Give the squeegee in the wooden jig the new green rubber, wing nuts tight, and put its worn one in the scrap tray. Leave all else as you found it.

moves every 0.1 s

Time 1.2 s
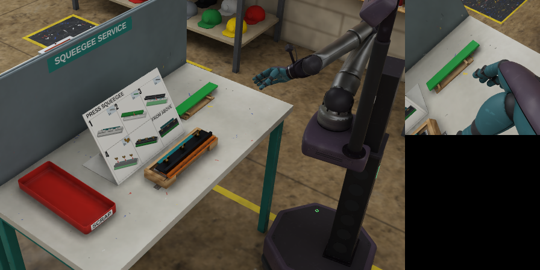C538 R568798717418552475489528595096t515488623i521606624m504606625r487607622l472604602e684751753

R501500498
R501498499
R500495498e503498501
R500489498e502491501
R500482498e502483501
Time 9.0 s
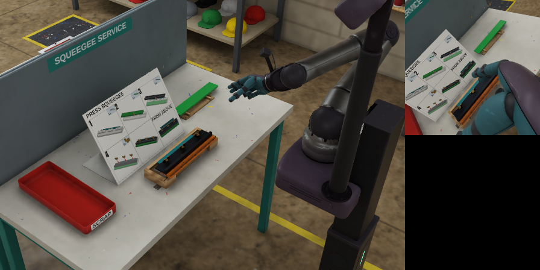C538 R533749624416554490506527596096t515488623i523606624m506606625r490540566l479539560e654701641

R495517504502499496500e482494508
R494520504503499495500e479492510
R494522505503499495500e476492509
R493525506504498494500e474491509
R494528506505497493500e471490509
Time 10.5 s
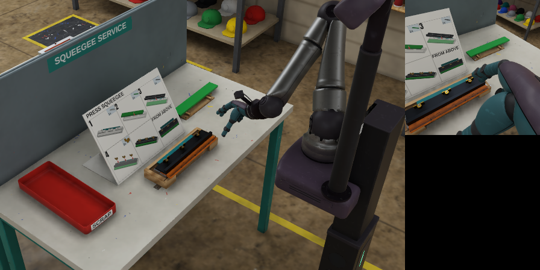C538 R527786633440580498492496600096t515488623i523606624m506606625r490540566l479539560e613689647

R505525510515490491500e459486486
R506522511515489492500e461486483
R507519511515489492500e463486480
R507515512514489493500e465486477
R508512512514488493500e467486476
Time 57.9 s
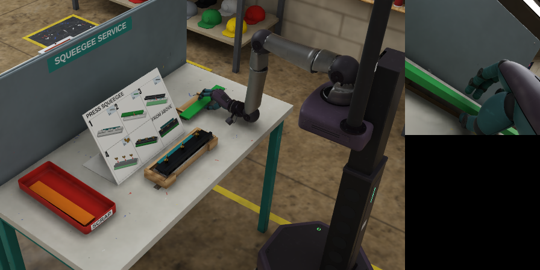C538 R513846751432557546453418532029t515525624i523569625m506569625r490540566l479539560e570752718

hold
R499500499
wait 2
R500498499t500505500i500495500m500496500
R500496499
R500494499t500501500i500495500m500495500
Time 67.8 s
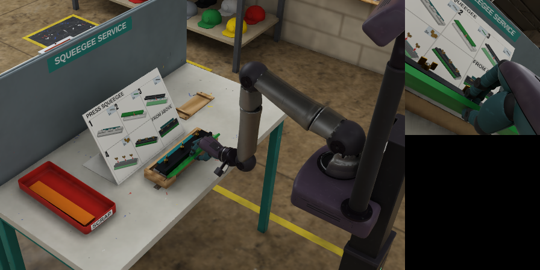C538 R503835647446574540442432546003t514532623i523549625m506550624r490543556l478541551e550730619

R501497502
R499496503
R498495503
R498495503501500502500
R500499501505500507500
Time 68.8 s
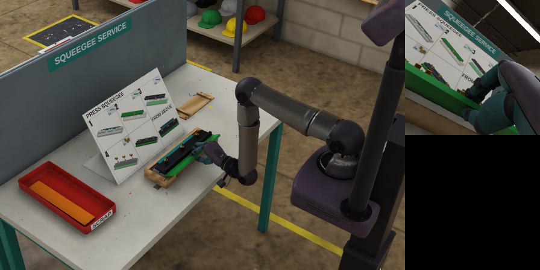C538 R503836647430550551461413532003t514532623i524550625m506550624r490543556l478541551e548746621

R504513498514500520500
R504513498514500519500e513554509
R503513499510500514500e515542510
R501511500e512526508
R499509502502500503500
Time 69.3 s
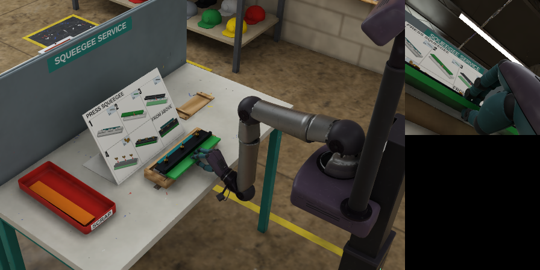C538 R504839646422527557480404518003t514532624i523549625m506550623r490543556l478541551e552766623

R497507503t508543477i492473483m498481487
R495506505
R494506505
R495505504
hold
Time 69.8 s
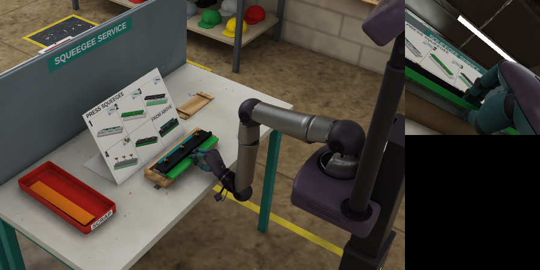C538 R501840648422525557482403517004t515531624i523549625m506550623r490543556l478541551e552768623

hold
hold
R501505500t506536485i494480489m498485492
R503505499t502513497i498493497m499495498
R508504497499499497500t500499500i500501500m500501500
R514503497498499495500t500497500i500503500m500503500
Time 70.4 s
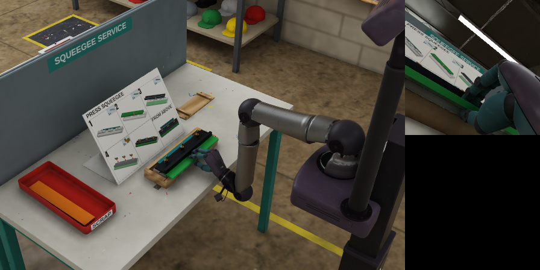C538 R502840648422526557481403517008t515530624i524553626m506553625r490543556l478541551e552768623

R518500497497499492500t500495499i500504499m500504499
R517497497496499491500t500491500i500514499m500512500r500500503l500499502
R510491500495499490500t500497500i500517499m500515500r500499504l500498505
R502488502494500490500t500501500i500510500m500509501r500498507l500499504
R496490505495500493500i500502500r500499504
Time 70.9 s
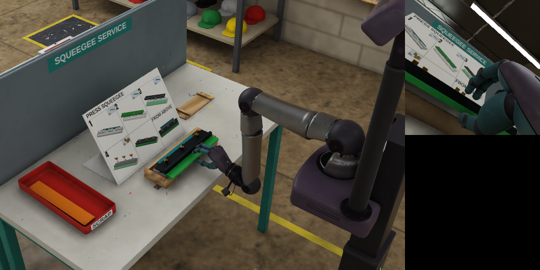C538 R507838647426540554468408523028t515525624i524568625m506567625r490541562l478540555e552759625

R493495505497500496500i500498501m500499501r500501503l501500502
R492499506t500502500r500500502
R491500507r500499503l500500502
R494500505l500500502
R497500503t501503501
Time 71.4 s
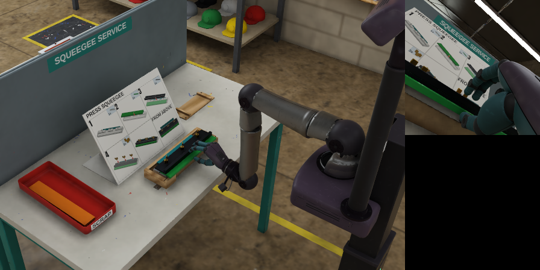C538 R504837650427543553465410525026t515525624i524567626m506566625r490540566l478540558e552754625

hold
Rt501504500
Rl500499501
R499500501500500500500t500499499i500505500m500505500
R504494500499500498500t500485500i500517500m500517500
R508487500496500495500t500476499i500521500m500522500l501500500
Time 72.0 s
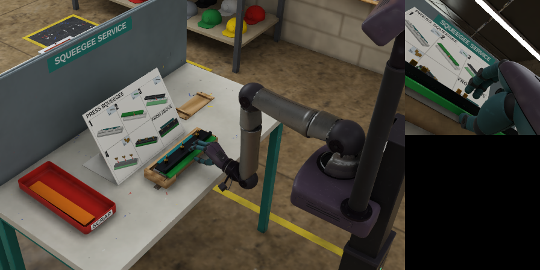C538 R504836650427544553465410526037t515522625i524573626m506573626r490540566l478539560e552753625

R510481504493500490500t501475499
R508479508490500486500t500490499
R505478513488500483500t499500500
R503479516487500482500t500504501
R503481520487500482500t500503500
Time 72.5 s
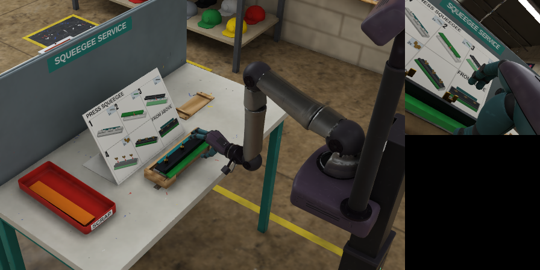C538 R506829652436562546450421536071t515502624i524589626m506589625r490540566l479539560e555731625

R503483523487500482500
R502485529487500482500
R500486534487500482500
R499488540487500482500
R498490544487500482500
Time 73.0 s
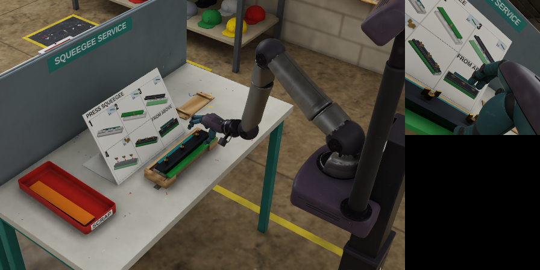C538 R507824664455584532432445549069t515505624i524589626m506589625r490540566l479539560e563709622

R498492547487500481500
R499493545488501482500
R501494532492501487500
R502496517
hold
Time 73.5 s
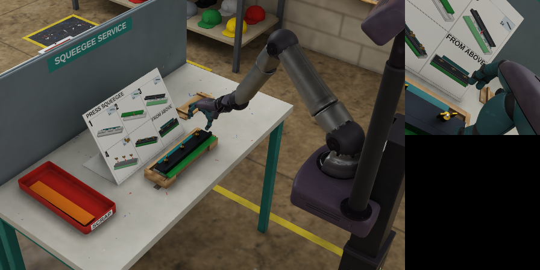C538 R507821681478596516422472557069t515505624i524589626m506589625r490540566l479539560e571704626

hold
R500501499500500500500
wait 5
R501501499
hold
hold
R490512503
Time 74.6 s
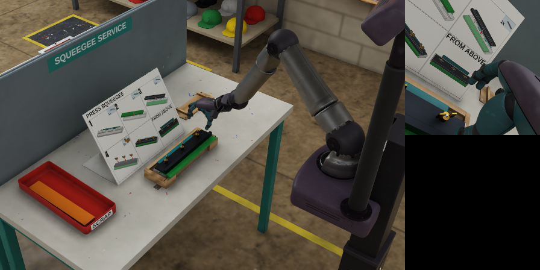C538 R507821681478596516422473557069t515505624i524589626m506589625r490540566l479539560e571704626

R481524506
R481530506
R488526503
R495515498
R495507494
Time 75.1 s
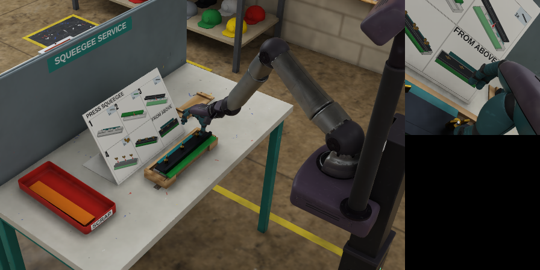C538 R501830683478596516422473557069t515505624i524589626m506589625r490540566l479539560e566713628

R492502493
R490501494
R490501498
R490500501
R490500503t503502501
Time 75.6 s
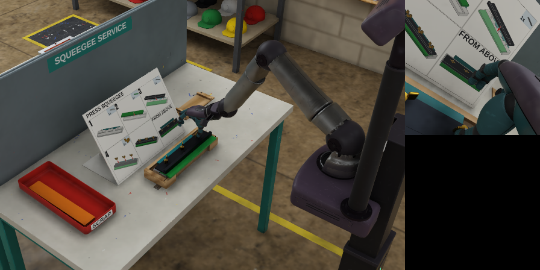C538 R497831681478596516422473557073t513501624i524589626m506589625r490540566l479539560e563714626

R490500505500500501500t504504501
R492500508
R495500510t503508501
R499500512t501509501
R502500512t500510501
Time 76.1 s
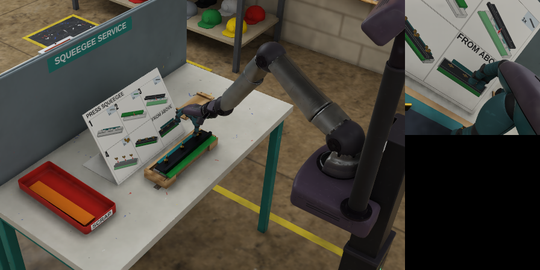C538 R494831684478596516422473557074t518500624i524589626m506589625r490540566l479539560e564717628

R506500511t498509501
R507498510t496508500
R505490506t494506500
R504483501t493503500
R513485492t492500500
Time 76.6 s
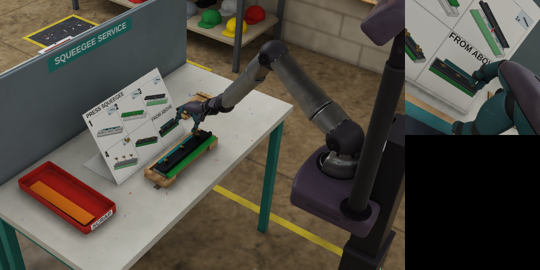C538 R495828687477596516422472557063t518511625i524589626m506589625r490540566l479539560e567715630

R523495485t493497499
R521508485t499495499
R511516491t502495500
R500515494
R495509494
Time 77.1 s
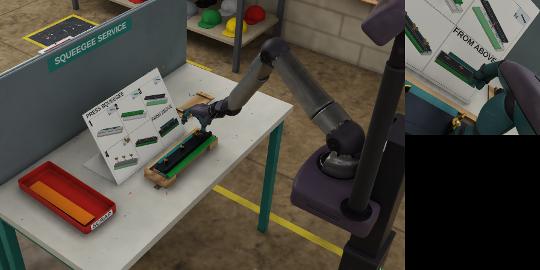C538 R501830683478596516422472557069t514505625i524589626m506589625r490540566l479539560e567714628

R492502493
R490500493t503500500
R488501496t505501500
R487501499t506501500
R488500503t507503500
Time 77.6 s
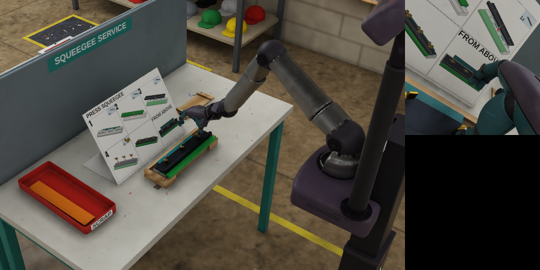C538 R498831682478596516422473556074t511500624i524589626m506589625r490540566l479539560e564715627

R489500506
R491499510t506507501
R493499513t505508501
Rt503510501
R497500507t501514501
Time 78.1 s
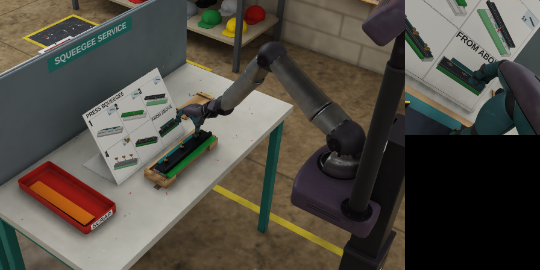C538 R495831684479596515422474557079t520495624i524589626m506589625r490540566l479539560e565717629

Rt497517501
Rt496518501
Rt495520500
Rt494522500
R498499504t493523500
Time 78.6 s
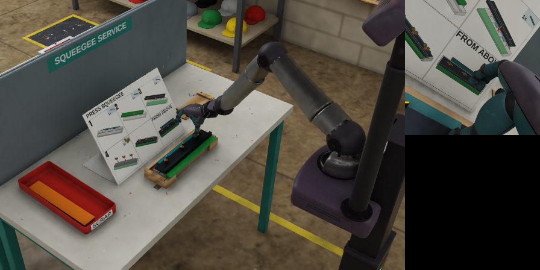C538 R495831684479597515422474557076t520498624i524589626m506589625r490540566l479539560e565717629

R499499508t493522499
R500498512t492523499
R501498513t491524499
R501498511t489524499
R500497500t487525498
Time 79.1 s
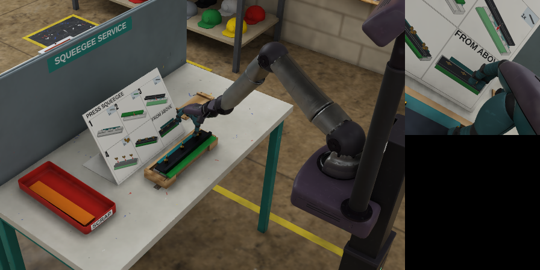C538 R495831685479597515422474557074t523500624i524589626m506589625r490540566l479539560e566717630

R499495488t485526498
R501487480t485526498
R502478475t488523498
R496478469
R485487460t497504499
